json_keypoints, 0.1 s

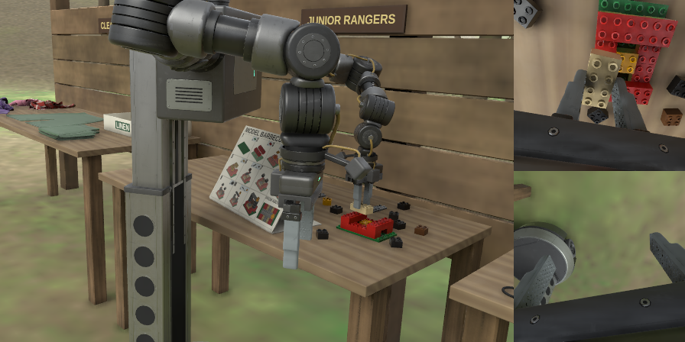R 396 -594 254, 0 0 -100, 0 -100 0, 110. L 452 192 100, 0 0 -100, 63 78 0, 31. Base. Camera 516 -1319 541, -25 94 -23, 97 26 3
{"right": {"points": [396.6, -593.7, 373.7, 396.6, -528.6, 253.7, 396.1, -658.6, 253.6]}, "left": {"points": [452.2, 191.9, 220.1, 468.1, 211.4, 100.0, 436.2, 172.1, 100.1]}, "base": [0.0, 0.0, 0.000]}

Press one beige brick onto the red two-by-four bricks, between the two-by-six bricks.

{"right": {"points": [396.5, -594.7, 372.6, 396.5, -529.6, 252.7, 396.0, -659.6, 252.5]}, "left": {"points": [453.6, 199.5, 207.0, 458.9, 207.9, 86.9, 448.2, 190.8, 87.0]}}
